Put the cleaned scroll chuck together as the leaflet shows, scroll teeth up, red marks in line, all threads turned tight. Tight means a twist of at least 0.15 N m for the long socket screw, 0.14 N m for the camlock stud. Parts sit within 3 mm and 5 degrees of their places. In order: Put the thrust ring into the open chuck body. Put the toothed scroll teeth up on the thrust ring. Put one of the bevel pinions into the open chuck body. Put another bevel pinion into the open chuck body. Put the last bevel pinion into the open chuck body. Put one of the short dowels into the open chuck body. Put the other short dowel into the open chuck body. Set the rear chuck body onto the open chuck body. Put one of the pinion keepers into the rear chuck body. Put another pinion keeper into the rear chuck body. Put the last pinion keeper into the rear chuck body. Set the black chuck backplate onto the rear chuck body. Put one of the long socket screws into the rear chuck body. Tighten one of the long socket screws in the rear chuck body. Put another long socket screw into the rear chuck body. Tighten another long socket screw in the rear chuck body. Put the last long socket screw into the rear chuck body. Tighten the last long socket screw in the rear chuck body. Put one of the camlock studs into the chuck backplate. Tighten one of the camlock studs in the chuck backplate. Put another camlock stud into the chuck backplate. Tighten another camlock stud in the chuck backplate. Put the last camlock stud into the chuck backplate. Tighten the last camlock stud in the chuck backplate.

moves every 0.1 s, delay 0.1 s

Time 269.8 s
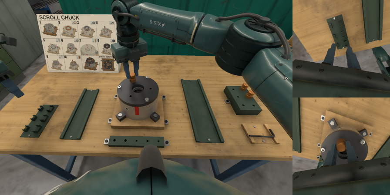C547 R485577352500600500592500538024e546528308 L390578326500600500586500448029e367537256 E502547

R500500500500555499500
R500500500500557500500
R500500500500556500500e500495500
R500500500500557499500
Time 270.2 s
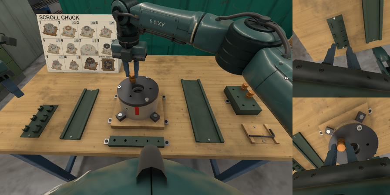C547 R485577352499600500592500461024e546527308 L390578326500600500586500448029e367537256 E502547

R500500500500557499500
R500500500500557499500
R499500500500557499500
R499500500500556499500
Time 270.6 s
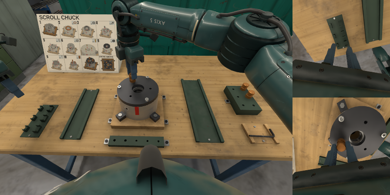C547 R485577352499600500532500405024e546526308 L390578326500600500586500448029e367537256 E502547

R499500500500556499500
R500500500500557499500
R500500500500557499500
R499500500501557499500
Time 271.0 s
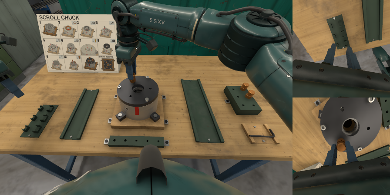C547 R485577352500600500452500412024e546525308 L390578326500600500586500448029e367537256 E502547

R499500500501557499500
R499500500501556499500
R500500500501557499500
R500500500500556499500
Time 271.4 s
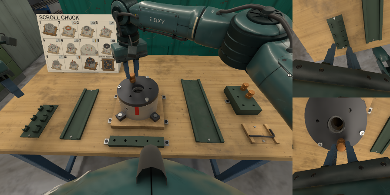C547 R485577352500600500401500487024e546524308 L390578326500600500586500448029e367537256 E502547

R500500500500556499500
R500500500500556499500
R500500500500557499500
R500500500500557499500
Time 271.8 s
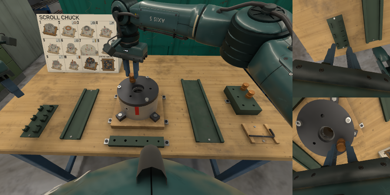C547 R485577352499600500423500563024e546522308 L390578326500600500586500448029e367537256 E502547

R500500500500557499500e497492498
R500500500500557499500
R500500500500557499500
R500500500500553499500
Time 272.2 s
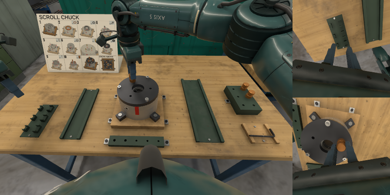C547 R485577352499600500495500600024e545519307 L390578326500600500586500448029e367537256 E502547

R500500500500534499500
hold
hold
hold
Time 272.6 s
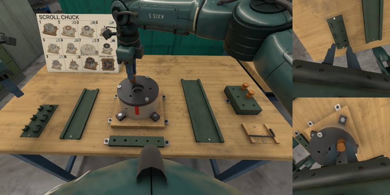C547 R485577352500600500525500597024e545519307 L390578326500600500586500448029e367537256 E502547

R500500500499490500510
R500500500499479500508
R500500500500463500500
R500500500500451500500
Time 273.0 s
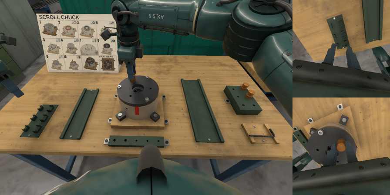C547 R485577352500600500504500600024e545519307 L390578326500600500586500448029e367537256 E502547

R500500500500445500500
R500500500500444500500
R500500500499443500500
R500500500499443500500
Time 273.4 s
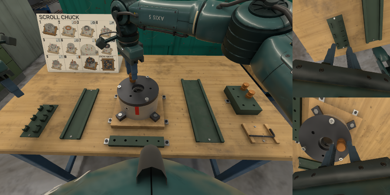C547 R485577352500600500431500572032e545521307 L390578326500600500586500448029e367537256 E502547

R500500500500444501500
R500500500500443501500
R500500500500444500500
R499500500500443500500
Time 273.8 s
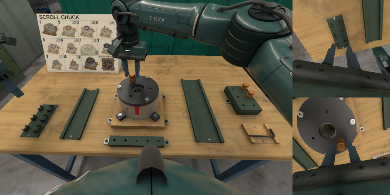C547 R485577352500600500400500498032e545523308 L390578326500600500586500448029e367537256 E502547

R500500500500443500500
R500500500499443501500
R500500500499443501500
R500500500500444500500
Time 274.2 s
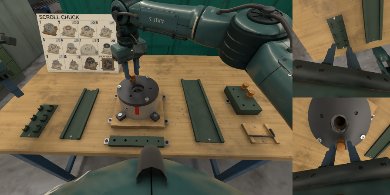C547 R485577352500600500443500418032e546524308 L390578326500600500586500448029e367537256 E502547

R500500500500444500500
R500500500500443501500
R500500500500444501500
R500500500500444500500
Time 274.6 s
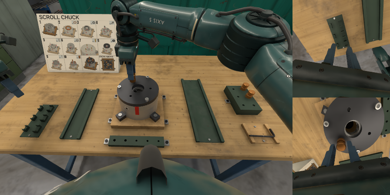C547 R485577352500600500511500401032e546526308 L390578326500600500586500448029e367537256 E502547

R500500500500443500500
R500500500499443500500
R500500500499444500500
R500501500500444500500
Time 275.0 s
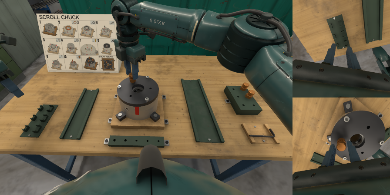C547 R485577352500600500581500441032e546527308 L390578326500600500586500448029e367537256 E502547

R500501500500443501500
R500500500500444501500
R500499500500444500500
R500500500500447500500
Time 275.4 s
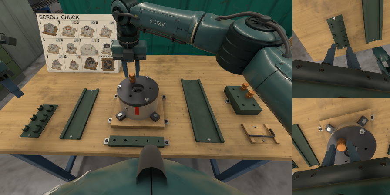C547 R485577352500600500596500530032e546527308 L390578326500600500586500448029e367537256 E502547

R500500500500466500500
R500500500500487500500
hold
hold
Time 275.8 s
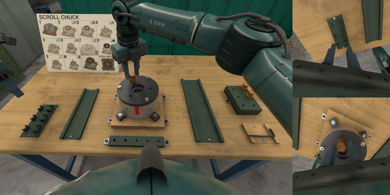C547 R485577352500600500582500558032e546528308 L390578326500600500586500448029e367537256 E502547

R500500500500510500481
R500500500500522500500
R500500500500538500500
R500500500500550500500
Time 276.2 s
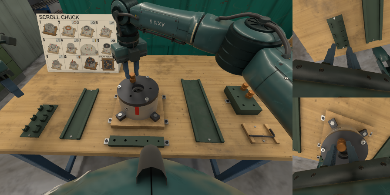C547 R485577352500600500592500539024e546528308 L390578326500600500586500448029e367537256 E502547

R500500500500555499500
R500500500500556499500
R500500500500557500500
R500500500500557500500
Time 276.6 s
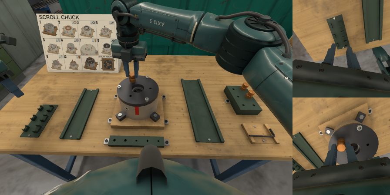C547 R485577352500600500592500460024e546527308 L390578326500600500586500448029e367537256 E502547

R499500500500557499500
R499500500500557499500
R499500500500557499500e500494498
R499500500500557500500
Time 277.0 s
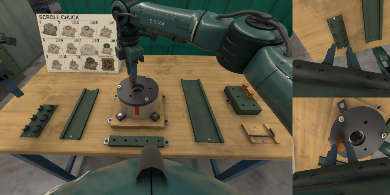C547 R485577352500600500523500403024e546526308 L390578326500600500586500448029e367537256 E502547

R499500500500557499500
R499500500500556499500
R499500500501557500500
R499500500501557500500
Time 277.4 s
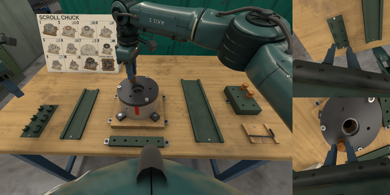C547 R485578352500600500443500418024e546525308 L390578326500600500586500448029e367537256 E502547

R499500500501557499500
R499500501500557499500
R500500501500557499500
R500500501501557499500
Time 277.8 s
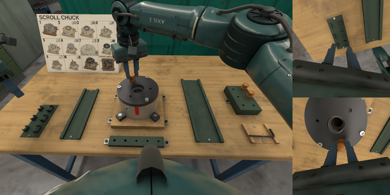C547 R485578352500600499403500476024e546524308 L390578326500600500586500448029e367537256 E502547

R500500501501557499500
R500500501501557499500
R500500501500557499500
R500500501500557499500
